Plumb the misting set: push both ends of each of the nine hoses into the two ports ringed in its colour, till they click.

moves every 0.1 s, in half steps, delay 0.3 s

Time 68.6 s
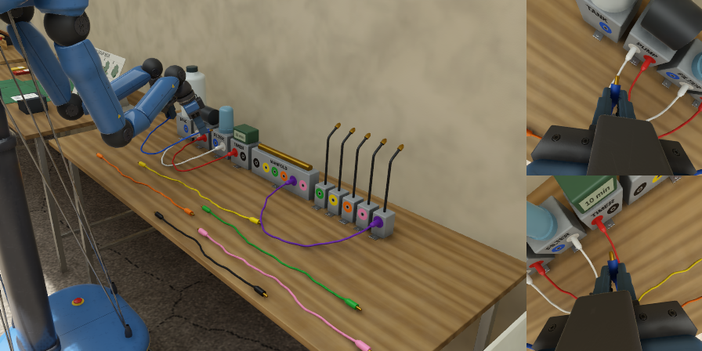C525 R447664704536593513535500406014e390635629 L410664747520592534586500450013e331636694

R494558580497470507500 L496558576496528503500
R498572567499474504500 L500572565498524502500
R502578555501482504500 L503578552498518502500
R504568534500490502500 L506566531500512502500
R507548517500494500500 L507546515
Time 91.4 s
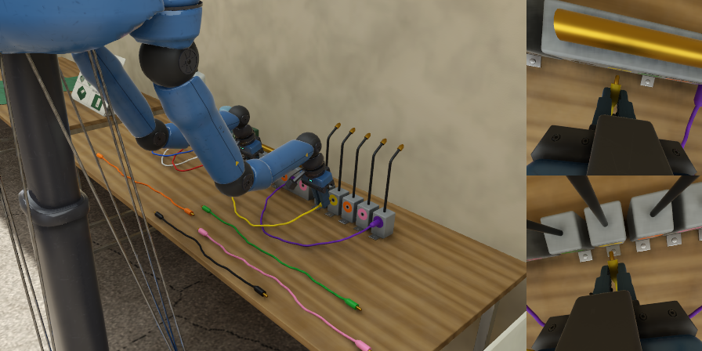C525 R550689610527594522564500424014e485630535 L497689673526594522565500424013e420631610

R524498520504500497500 L526496520502500498500
R531496527503500495500 L533494524503500495500
R538496530505500493500 L540494529505500493500
R543494535 L545494536506500491500
R538496532507500493500 L543494533
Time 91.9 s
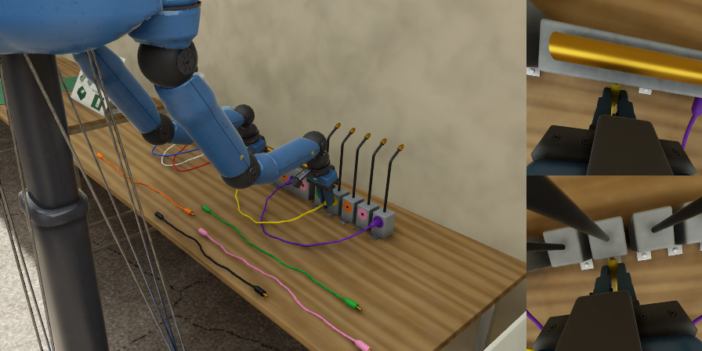C525 R554689613525594522565500424014e490625540 L500690675524595521565501424013e425627614

hold
hold
R526496522507500493500 L528494521
R517498513505500495500 L519496513507502493500
R507498505 L507496503503502495500
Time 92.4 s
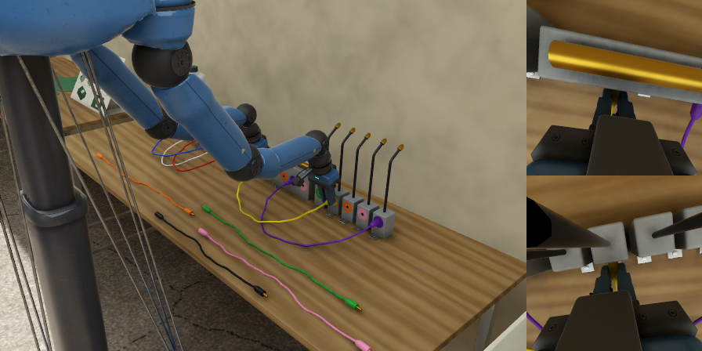C525 R555689614525594521565500424014e491623542 L501690676524595521565500424013e427625616

R500500498504500497500 L499498496
R498500498 L499498496
R500500498 L501498496502500498500
hold
R500500498500500500500
